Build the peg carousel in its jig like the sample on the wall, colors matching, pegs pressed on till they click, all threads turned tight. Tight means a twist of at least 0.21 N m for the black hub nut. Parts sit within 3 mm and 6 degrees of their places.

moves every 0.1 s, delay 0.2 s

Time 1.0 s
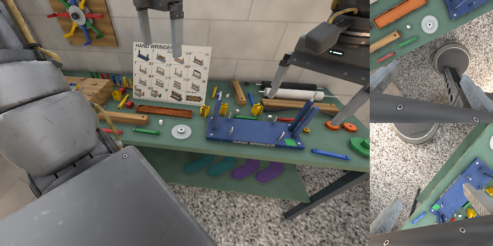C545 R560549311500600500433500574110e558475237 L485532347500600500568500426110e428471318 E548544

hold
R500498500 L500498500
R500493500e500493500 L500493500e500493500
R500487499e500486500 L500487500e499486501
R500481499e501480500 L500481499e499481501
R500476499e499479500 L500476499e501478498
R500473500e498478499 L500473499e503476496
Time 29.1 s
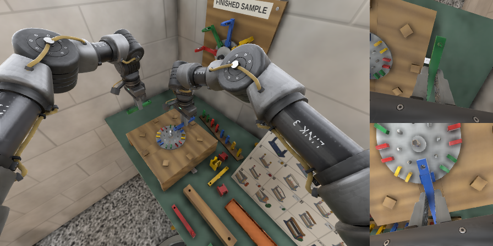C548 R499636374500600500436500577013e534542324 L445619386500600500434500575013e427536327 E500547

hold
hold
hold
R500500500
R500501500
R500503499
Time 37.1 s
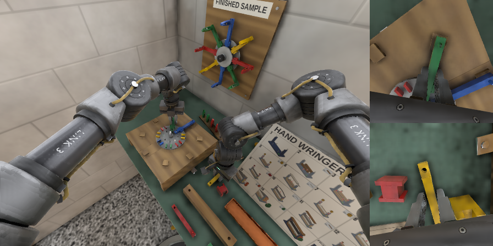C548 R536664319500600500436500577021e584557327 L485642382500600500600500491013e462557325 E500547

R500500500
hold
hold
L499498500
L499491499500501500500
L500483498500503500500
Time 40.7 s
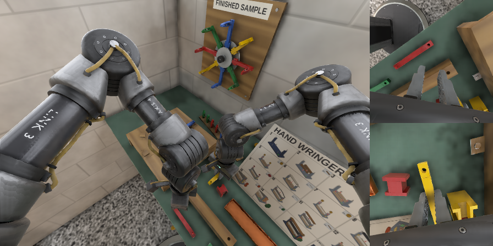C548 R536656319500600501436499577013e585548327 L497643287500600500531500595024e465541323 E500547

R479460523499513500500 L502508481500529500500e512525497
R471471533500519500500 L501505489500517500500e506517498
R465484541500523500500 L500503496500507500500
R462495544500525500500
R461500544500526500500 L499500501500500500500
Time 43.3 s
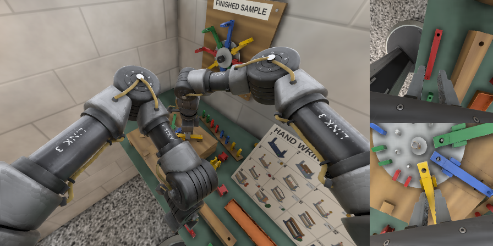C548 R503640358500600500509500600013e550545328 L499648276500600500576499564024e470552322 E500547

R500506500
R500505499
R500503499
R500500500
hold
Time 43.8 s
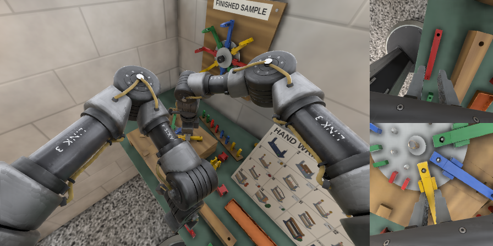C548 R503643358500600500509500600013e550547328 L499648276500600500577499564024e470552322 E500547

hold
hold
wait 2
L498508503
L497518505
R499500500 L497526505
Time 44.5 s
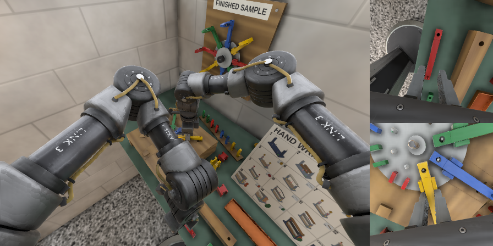C548 R503643358500600500509500600013e550547328 L499648276500600500576499564024e470552322 E500547

L497530503
L498528501
L500522500e494526498
L501513500e493521499
L500507500e494515499
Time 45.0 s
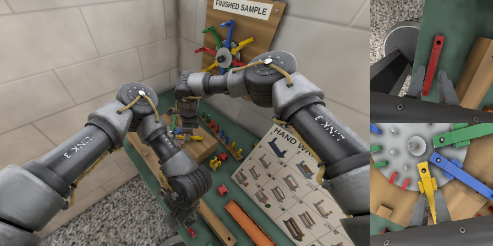C548 R503643358500600500509500600013e549547328 L497662278500600500576500564024e467564322 E500547

Le496507500
hold
hold
hold
R500500499500500500511 L500500499500500500476
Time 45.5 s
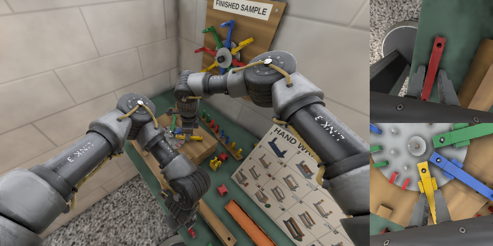C548 R503643358500600500509500600013e549547328 L498665278500600500576499564024e464571322 E500547

hold
R500500500
hold
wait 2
R500496500 L500496500
R500490500 L500489500
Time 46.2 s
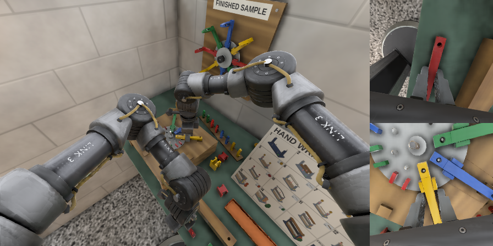C548 R503643358500600500509500600024e549547328 L498665278500600500576499564013e465571322 E500547

R502479499500502500500 L500477501
R506468498500506500500 L499463503500498500500
R514460497500514500500 L497453510500491500500
R523459494500523500500e529471498 L494449520500481500500e486438508
R533467493500533500500e537473497 L491450532500470501500e473434507
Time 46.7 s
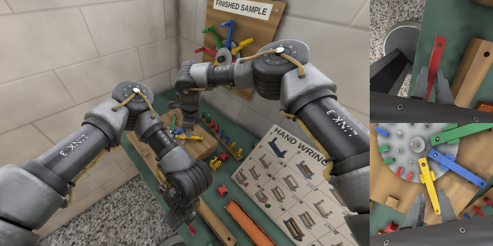C548 R506630358500600500519500598024e555538328 L497651280501600501573499569013e464558324 E500547

R540480491500541500500e541478496 L488453542499462501500e457444505
R540491491499542500500e540488496 L486463549499456500500
R535497492499538500500e536499497 L484475553500452500500
R527500494499529500500e528501497 L483486555501451500500
R517501496500518500500e515494496 L484495554501451500500
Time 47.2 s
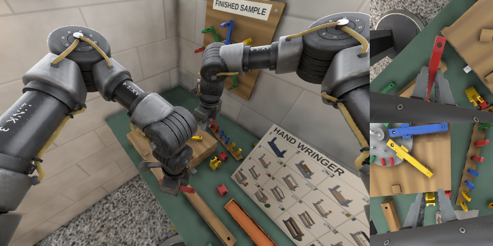C548 R525620353500600500577500563024e575529326 L490629303500600500509500600013e442532327 E500547

R510500498500510500500e505491497 L484499554500450500500
L484500553500451500500
L483500554501451500500
L483501554501451501500e490500499
L485501554501451501500e496497499
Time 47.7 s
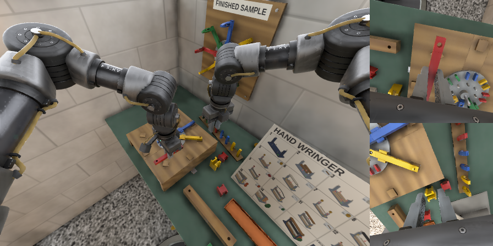C548 R530620352500600500588500548024e580527325 L482627331500600499426500568013e427534327 E500547

L486499554501451500500e501504501
L485500553501451500500e502509502
L484500553501451500500
L485502550501454501500
L487505545500459501500e522509502
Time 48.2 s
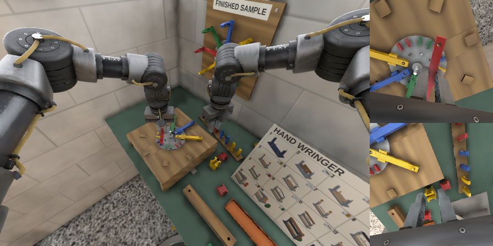C548 R530620352500600500587500549024e580527325 L474627358500600499400500491013e426535327 E500547

L491510535500468500500
L495514522501480500500
L498519510501490501500
L499520503
L500517500
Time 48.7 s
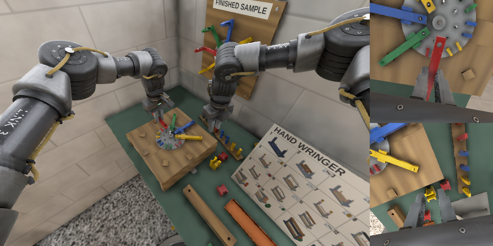C548 R530619352500600500587500549024e580527324 L468633376500600499423499436013e436543329 E500547

L500511500
L501506500
hold
L500500499
hold
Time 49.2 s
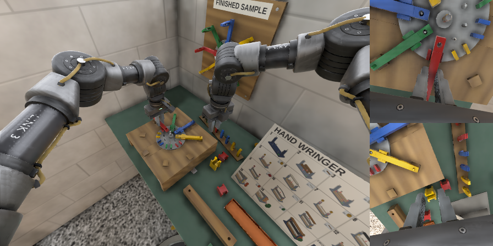C548 R530619352500600500587500549024e580527324 L469638377499600499423499436013e437547329 E500547

hold
L500500500
L500501500
L500503500
L500504500
L500505500
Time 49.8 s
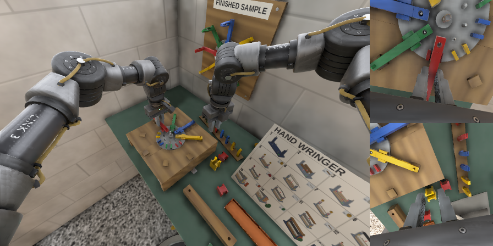C548 R530619352500600500587500549024e580527324 L469638377499600499423499436013e437547329 E500547

L500506500
L500500500
hold
hold
hold
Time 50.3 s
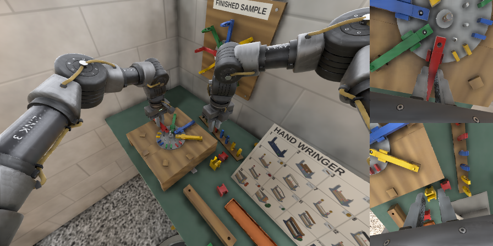C548 R530619352500600500587500549024e580527325 L469639377499600500423499436013e437548329 E500547

hold
hold
hold
L501498499
L501497499
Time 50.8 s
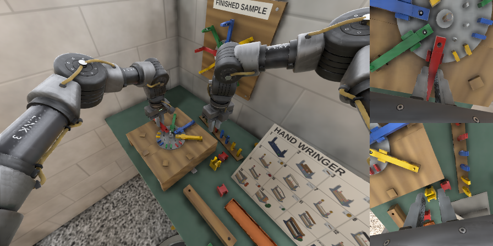C548 R530619352500600500587500549024e580527325 L469640377499600500423499436013e437548329 E500547

L501499500
L500503500
L500505499
L500506500
L500506500
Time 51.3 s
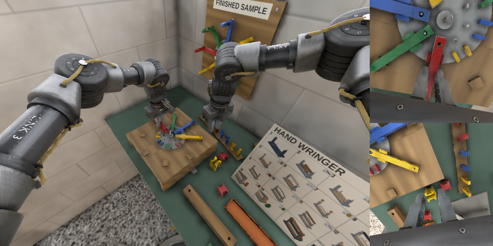C548 R530619352500600500587500549024e580527325 L469640377499600499423499436013e437549329 E500547

L500506500
hold
L500500500
hold
hold
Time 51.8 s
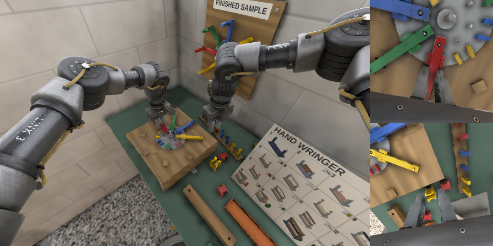C548 R530619352500600500587500549024e580527325 L469642377499600499423499436013e438550329 E500547

hold
hold
hold
L500500499500500500511
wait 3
L500499500
L500495500
L500489500
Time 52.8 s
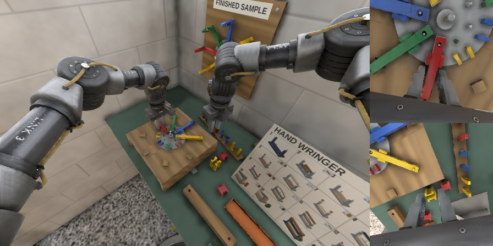C548 R530619352500600500587500549024e580527324 L469642376499600499423499436024e437550329 E500547

L502478498500501499500
L505467494501503499500
L511460486501508499500
L519460477500513500500
L527468469500518500500e502464494
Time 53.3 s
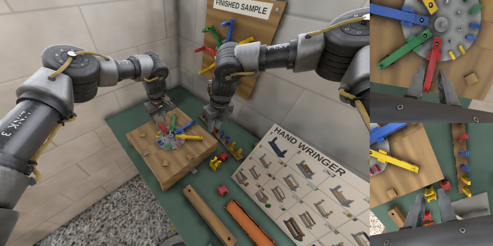C548 R530619352500600500587500549024e580527324 L471629374501600501420501441024e434540328 E500547

L533481462499522500500
L532491462499522500500
L528497468499519500500
L519500477500513500500
L511500486500508500500
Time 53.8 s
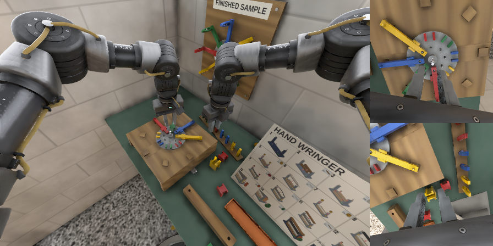C548 R530619352500600500587500549024e580527325 L487619356500600500404500473024e436529326 E500547

L505500493499504500500
hold
hold
hold
L500500500 B499500499
B496500492
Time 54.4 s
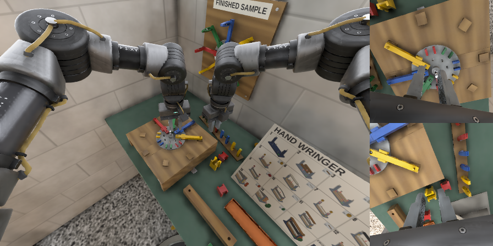C548 R530619352500600500587500549024e580527325 L490619352500600500402500481024e438528326 E500547

B491500480
L502499498 B485500467
R503499497 B478501455
B473501444
L502498497501501500500 B470502436
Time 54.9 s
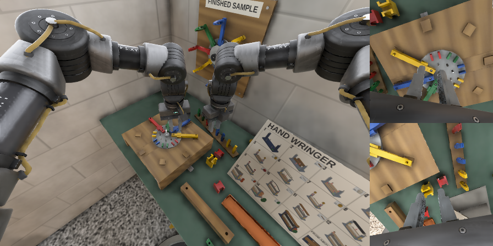C548 R530620352500600500587500549024e583527320 L490619352500600499402500481024e441528325 E500547

R501499498 L501499499 B467502431
L500500500 B465502427
B464503426
B463503423
B464503426
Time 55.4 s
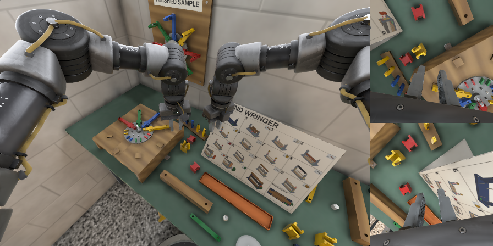C548 R530620352500600500587500549024e583527320 L490619352500600500402500481024e442528326 E500547

B466502432
B468502436
B473502444
B478501453
R499500502 B483501466
